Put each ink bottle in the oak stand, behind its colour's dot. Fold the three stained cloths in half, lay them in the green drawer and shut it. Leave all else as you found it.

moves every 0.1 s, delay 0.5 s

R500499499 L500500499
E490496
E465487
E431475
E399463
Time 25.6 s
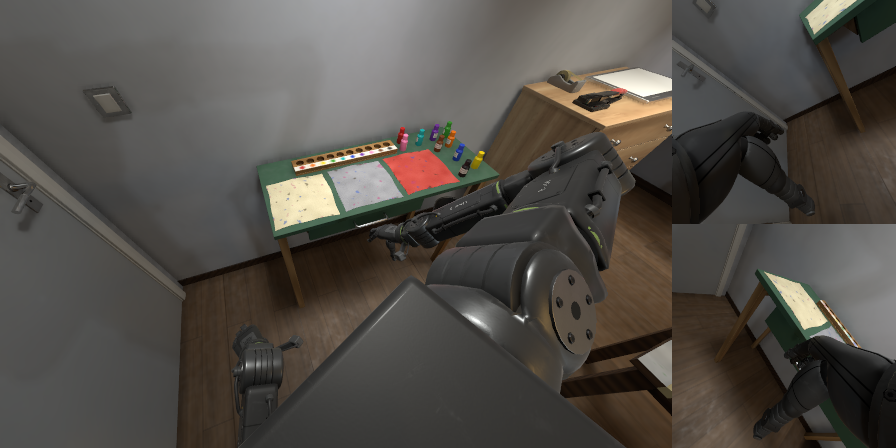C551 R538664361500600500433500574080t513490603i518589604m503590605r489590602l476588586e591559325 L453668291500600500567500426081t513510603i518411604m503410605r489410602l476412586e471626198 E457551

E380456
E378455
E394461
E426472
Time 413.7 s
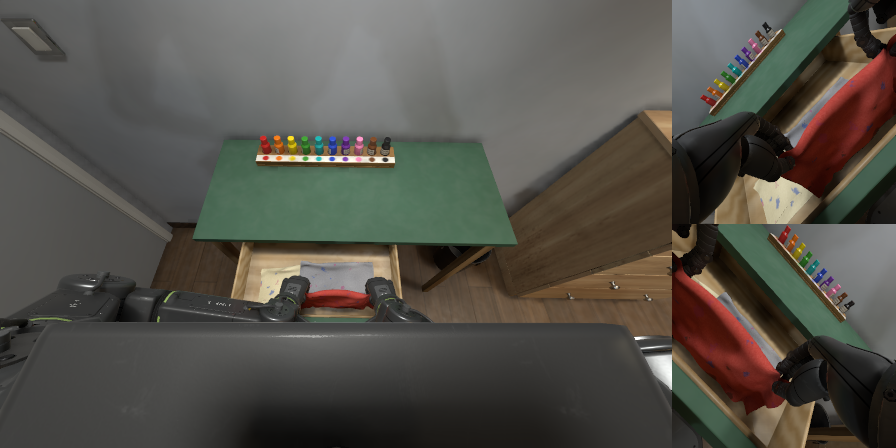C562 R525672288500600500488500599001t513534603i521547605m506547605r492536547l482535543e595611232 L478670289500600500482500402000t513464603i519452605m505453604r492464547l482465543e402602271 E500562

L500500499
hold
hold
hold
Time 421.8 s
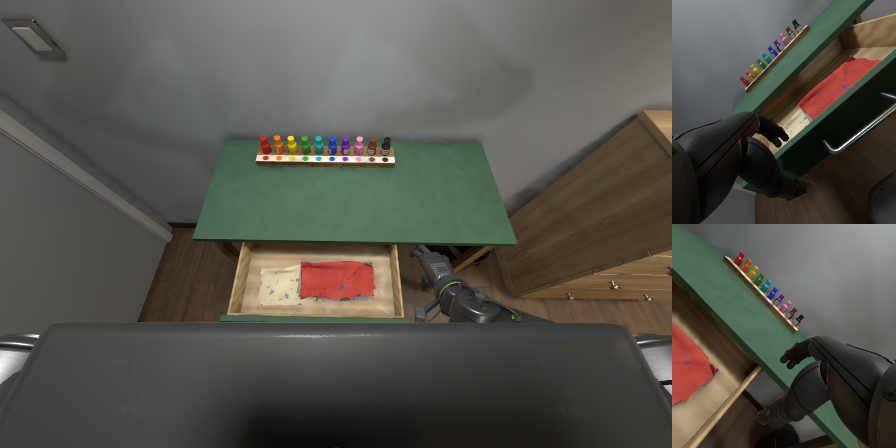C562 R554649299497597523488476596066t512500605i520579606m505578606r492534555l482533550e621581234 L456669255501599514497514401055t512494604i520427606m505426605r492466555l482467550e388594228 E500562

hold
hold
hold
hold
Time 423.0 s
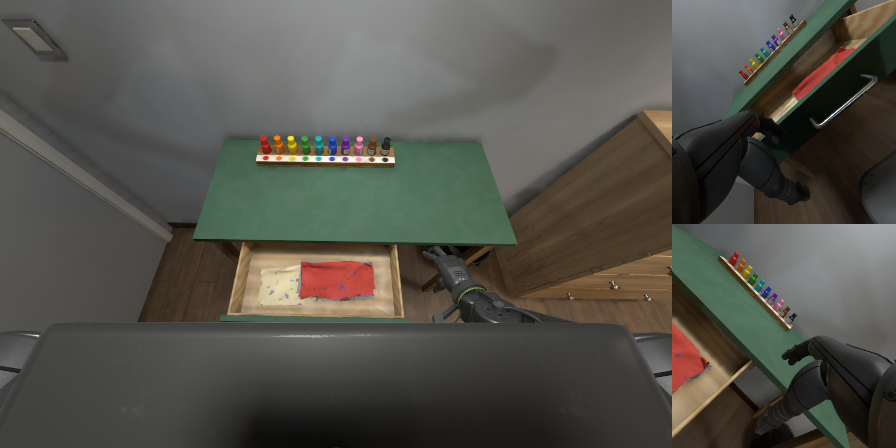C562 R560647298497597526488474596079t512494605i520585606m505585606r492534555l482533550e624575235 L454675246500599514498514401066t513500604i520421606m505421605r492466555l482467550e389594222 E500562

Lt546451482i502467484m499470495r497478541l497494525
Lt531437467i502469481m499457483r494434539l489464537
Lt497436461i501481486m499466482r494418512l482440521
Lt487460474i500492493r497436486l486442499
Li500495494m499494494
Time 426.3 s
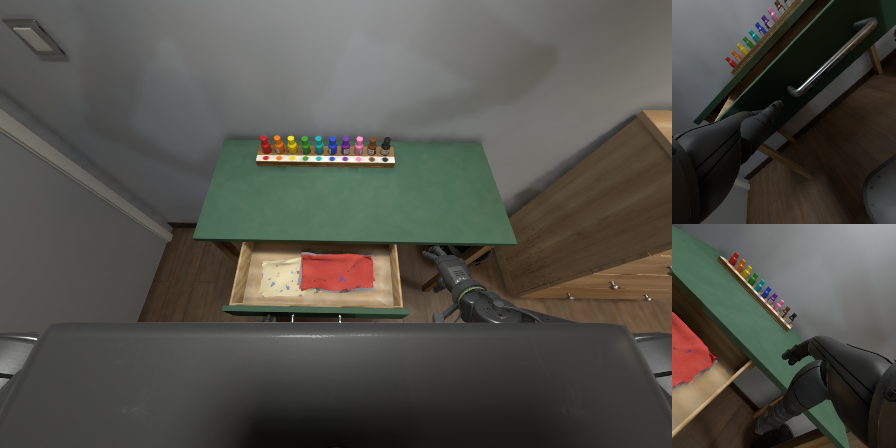C562 R560647298497597526488474596079t512494605i520585606m505585606r492534555l482533550e624575235 L452699260500599515498515401023t547413563i522382584m504373588r485378582l466397572e399605225 E500562

L500500540m499495493
L500500541m499495492
L500500541m499495492
L500500540m499495491e503504522
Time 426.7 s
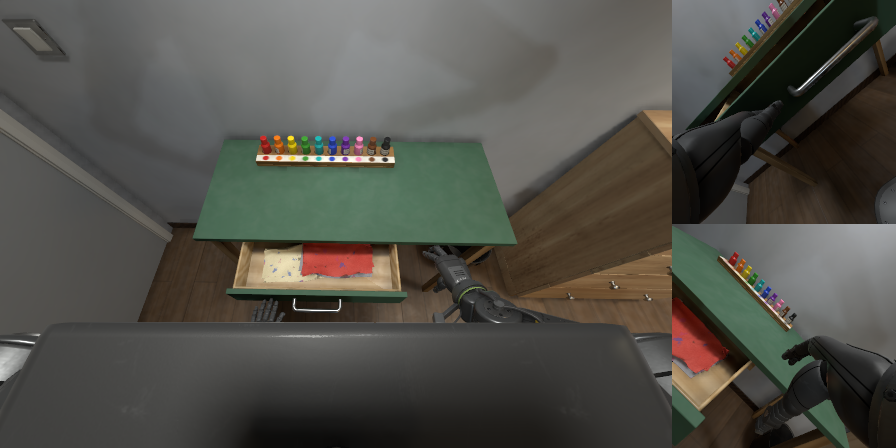C562 R560647298497597526488474596079t512494605i520585606m505585606r492534555l482533550e624575235 L452699272500599515498515401023t547413563i522382584m504374589r485378582l466397572e399606230 E500562

L499500540
L499500540m498495491
L499500539m498495491
L500500538m498494491
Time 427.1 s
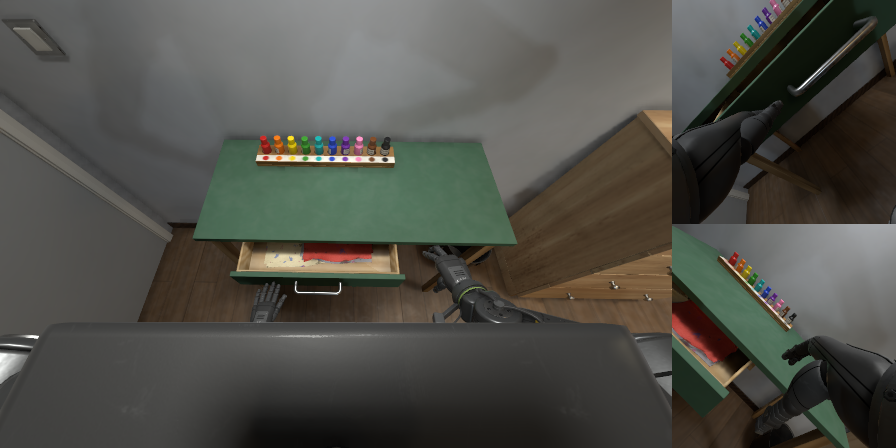C562 R560647298497597526488474596079t512494605i520585606m505585606r492534555l482533550e624575235 L452699285500599515498515401023t547413563i522381584m504373589r485378582l466397572e400608236 E500562

L500500534m498494493
L499499529
L499499523m498493494
L499499519
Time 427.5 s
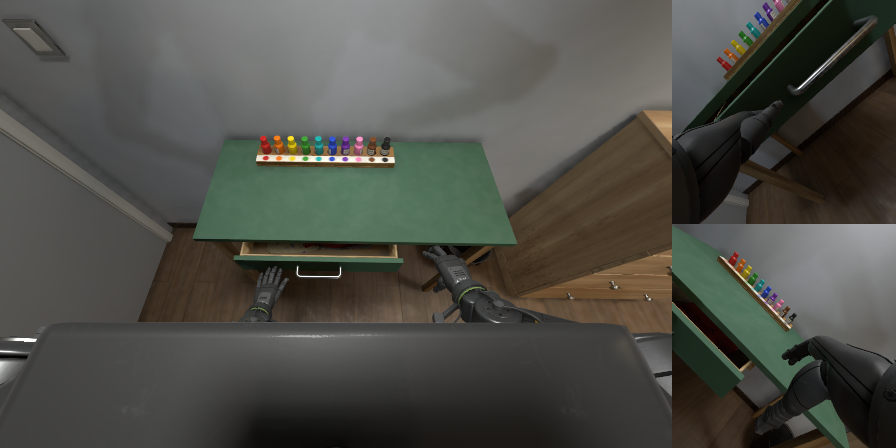C562 R560647298497597526488474596079t512494605i520585606m505585606r492534555l482533550e624575235 L452700298500599515498515401023t547413563i522381584m505373585r485378582l466397572e402610242 E500562

L499499514m497493494
L499499512
L499499510m497493491
L499500510m497494493
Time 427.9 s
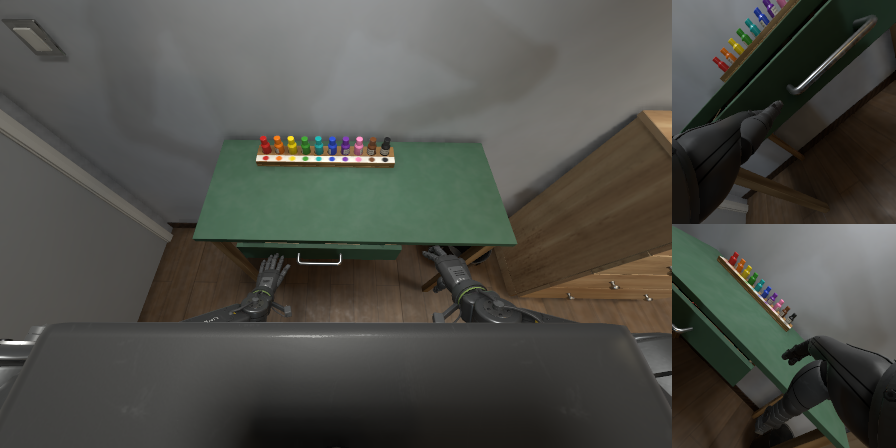C562 R560647298497597526488474596079t512494605i520585606m505585606r492534555l482533550e624575235 L453700307500599514498514401023t547413563i522381584m505373585r485378582l466397572e403611247 E500562

L499500509
L499499510e500500509
L499499510m496494492
L498499510
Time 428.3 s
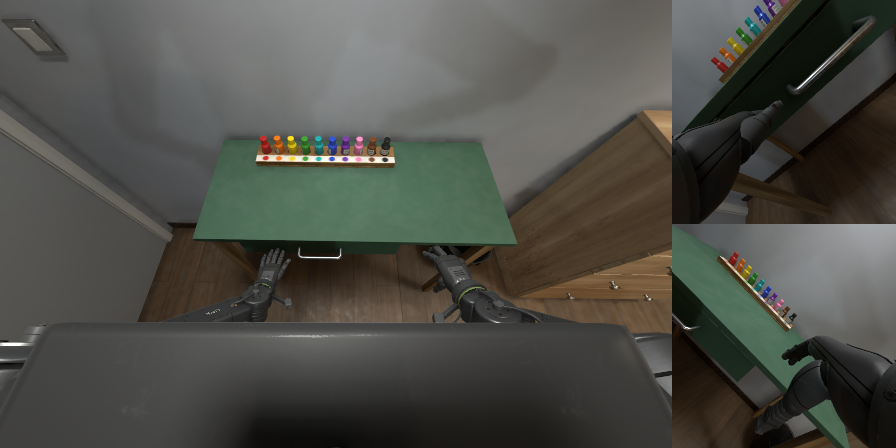C562 R560647298497597526488474596079t512494605i520585606m505585606r492534555l482533550e624575235 L453700311500599514497514401024t547413563i522381584m504372586r485378582l466397572e404611249 E500562

L498499509
L498499509
hold
L499499505500499500500
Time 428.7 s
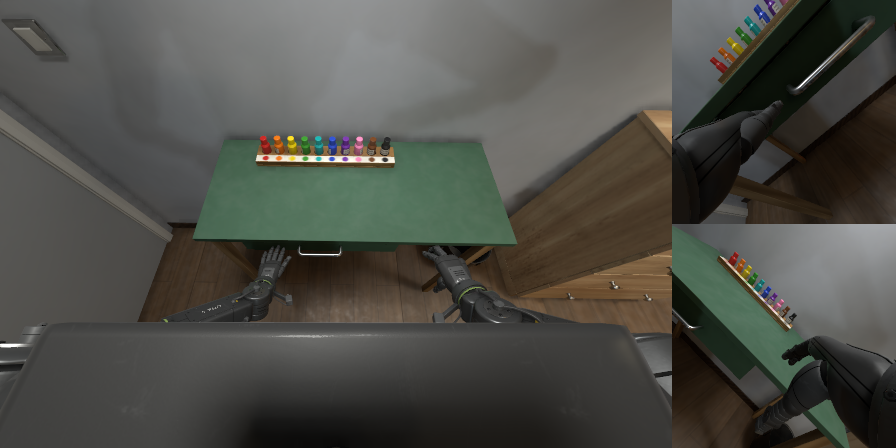C562 R560647298497597526488474596079t512494605i520585606m505585606r492534555l482533550e624575235 L453700314500599514497514401024t547413563i522381584m504372587r485378582l466397572e405611251 E500562

hold
Lm496493489
hold
L498500504
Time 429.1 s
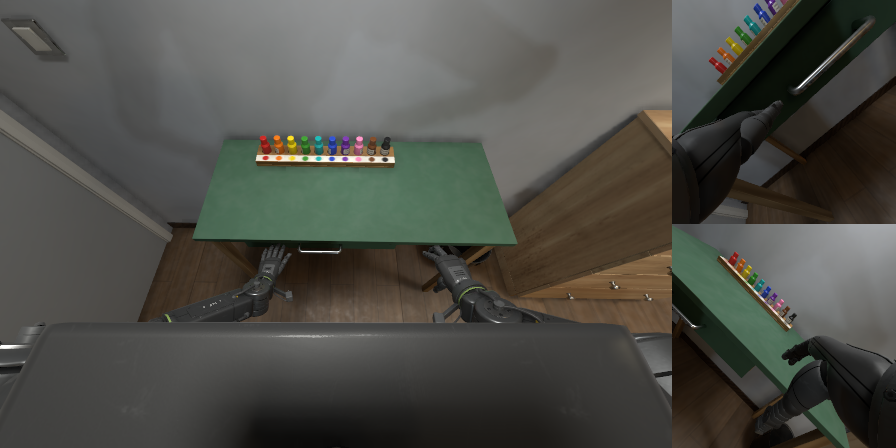C562 R560647298497597526488474596079t512494605i520585606m505585606r492534555l482533550e624575235 L453700316500599514497514401024t547413563i522381584m504372587r485378582l466397572e405611252 E500562

L498499505m496493490
L498499506
Lm495493489
hold
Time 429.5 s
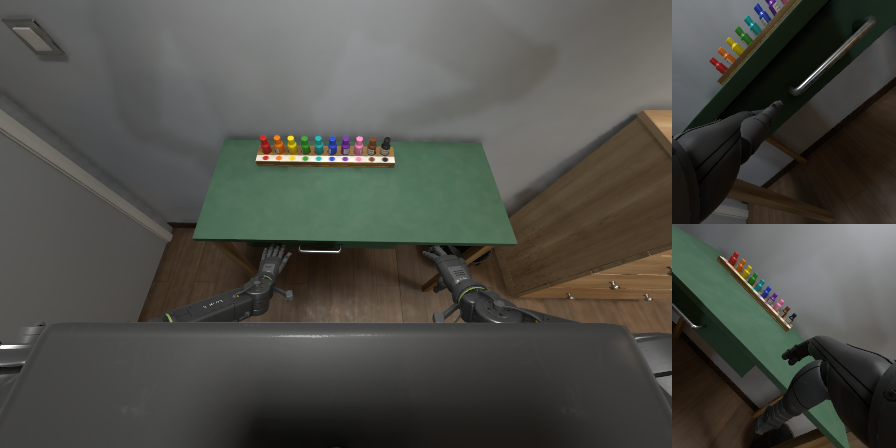C562 R560647298497597526488474596079t512494605i520585606m505585606r492534555l482533550e624575235 L453700316500599514498514401024t547413563i522381584m504372587r485378582l466397572e405611252 E500562

Lm495492488
Lm495492487
Lm495492486
L499500504
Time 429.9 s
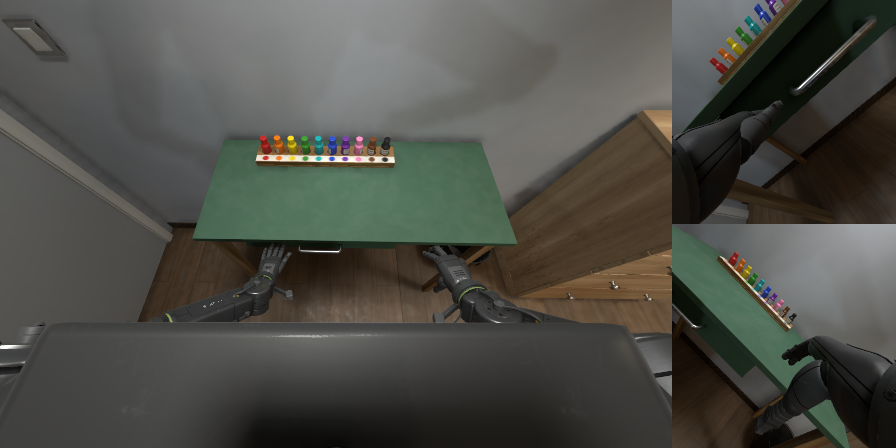C562 R560647298497597526488474596079t512494605i520585606m505585606r492534555l482533550e624575235 L453699316500599515497515401023t547413563i522381583m504373589r485378582l466397572e405612253 E500562

L498500499m495492486
L498500492m495489483
L498499482m495489483
L499498475i500498497m498495492
L499496470m501502505
L499493469m504506512
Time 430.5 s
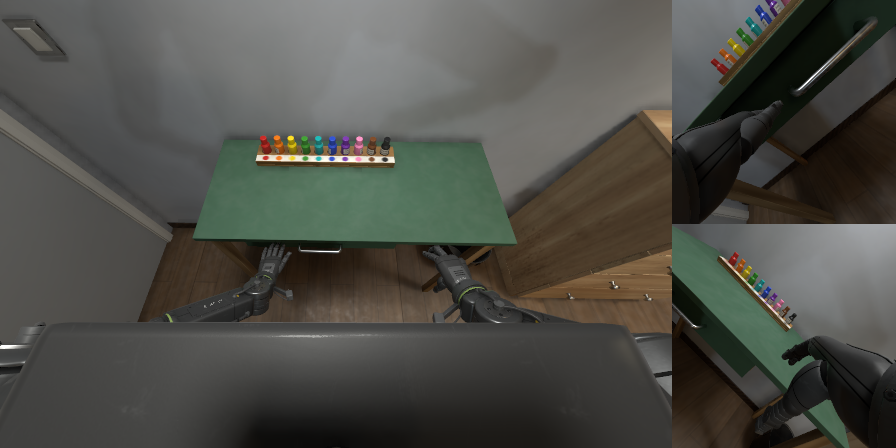C562 R560647298497597526488474596079t512494605i520585606m505585606r492534555l482533550e624575235 L453699316500599515498515401023t547413563i522381583m504374586r485378582l466397572e405612253 E500562

L498487468501500500500m504506511e487490485
L497482468502500500500i501498498m503504507
L496478468502500500500m501502504
L496475468503500500500i501498497
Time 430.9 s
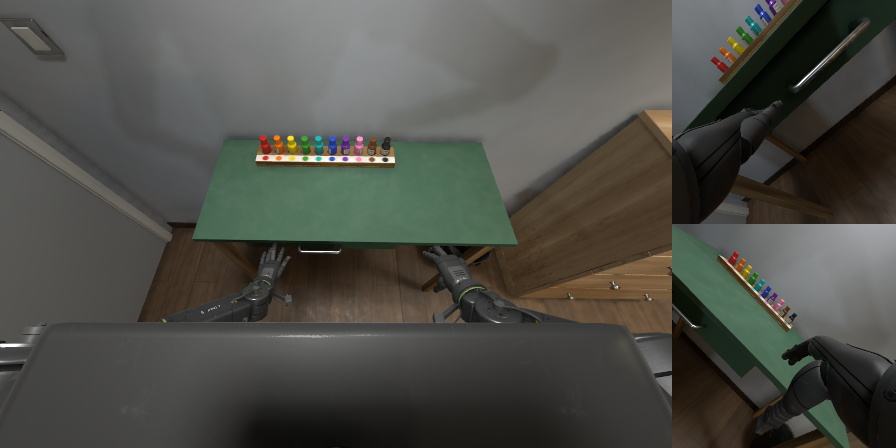C562 R560647298497597525488474596079t512494605i520585606m505585606r492534555l482533550e624575234 L453699310500599514498514401028t547413563i522381583m499364571r485378582l466397572e403611247 E500562

L496474468m500501502
L496474468503500500500
L497477472i500499499
L497480476502500500500i500498498m500499499
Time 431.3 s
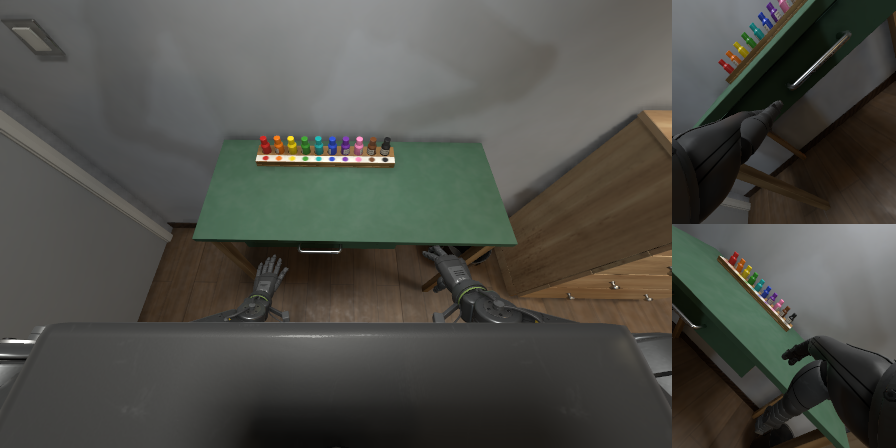C562 R560647298497597525488474596079t512494605i520585606m505585606r492534555l482533550e624575234 L452694299500599516498516401025t547413563i522380583m503370584r485378582l466397572e398607241 E500562

L498484482i500499498m500499498
L498489486501500500500i500498498
L499494491i500500499
Lm500499498
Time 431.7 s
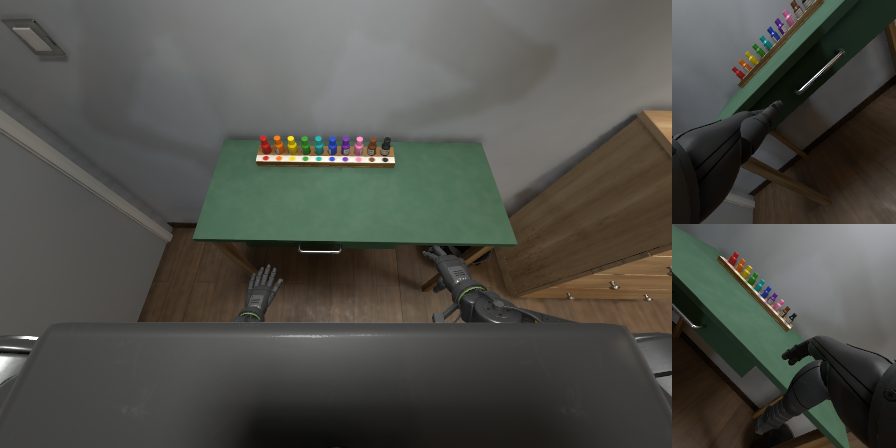C562 R560647298497597526488474596079t512494605i520585606m505585606r492534555l482533550e624575235 L450685288500598519498519402025t547413563i523381583m503371586r485378582l466397572e392601235 E500562

L500499499i500501501m500499498
hold
hold
hold
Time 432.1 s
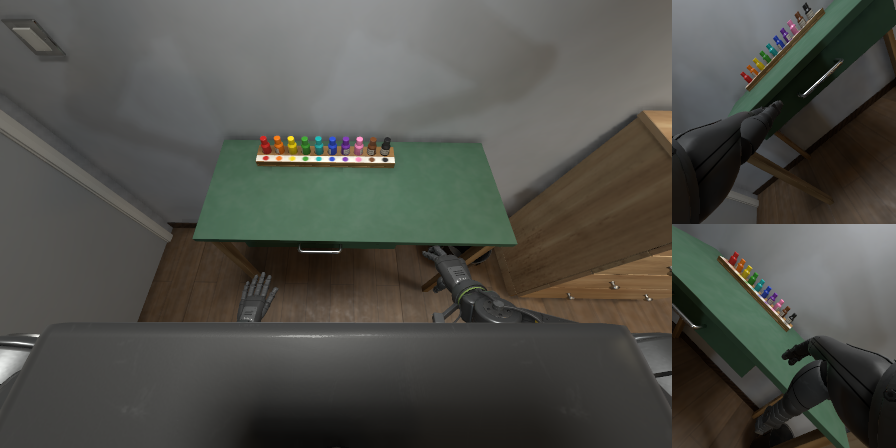C562 R560647298497597526488474596079t512494605i520585606m505585606r492534555l482533550e624575235 L450680282500598520498520402025t547413563i523379581m503372587r485378582l466397572e390598233 E500562

hold
hold
hold
hold
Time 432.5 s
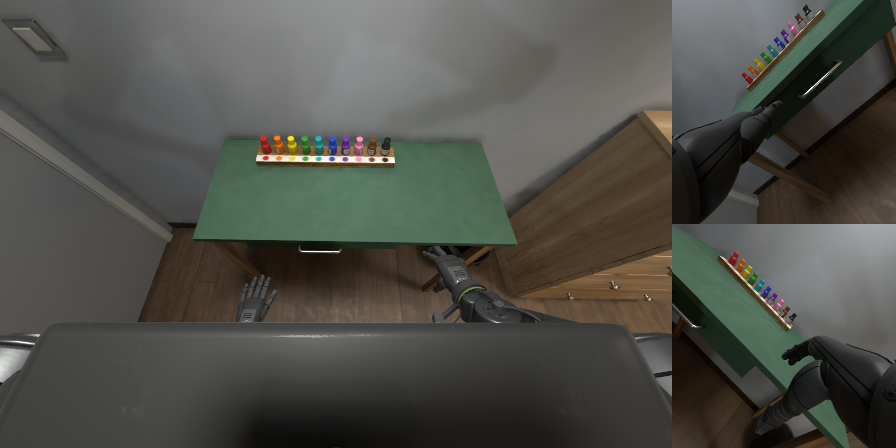C562 R560647298497597525488474596079t512494605i520585606m505585606r492534555l482533550e624575235 L450680281500598520498520402024t547413563i523380581m503373588r485378582l466397572e390598232 E500562

hold
hold
hold
hold
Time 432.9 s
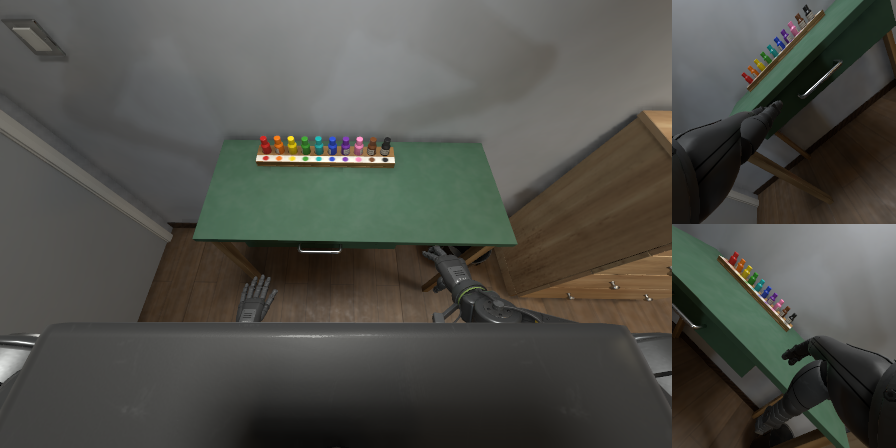C562 R560647298497597526488474596079t512494605i520585606m505585606r492534555l482533550e624575235 L450680281500598520498520402024t547413563i523380582m503373589r485378582l466397572e390598232 E500562

hold
hold
hold
hold
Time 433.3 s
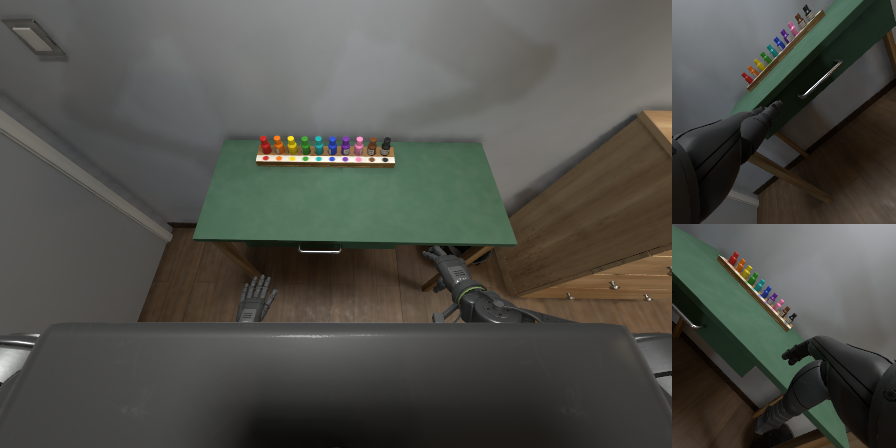C562 R560647298497597526488474596079t512494605i520585606m505585606r492534555l482533550e624575235 L450680281500598520498520402024t547413563i523380582m503373589r485378582l466397572e390598232 E500562

done
